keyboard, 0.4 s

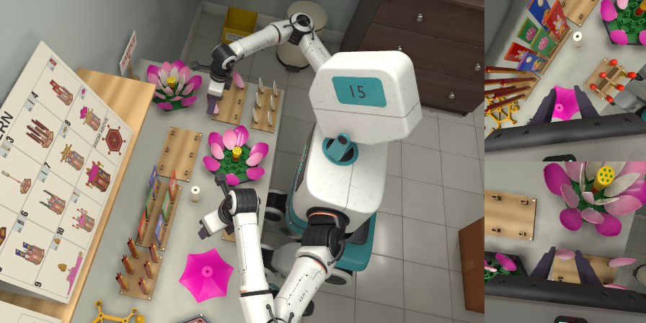R 38 1210 900, -9 100 2, 17 0 98, 51. L 47 1118 392, -24 97 7, 81 16 57, 46. Base. Camera 1265, 11 87 48, 99 -12 0

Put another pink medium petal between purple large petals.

R> r14 x10
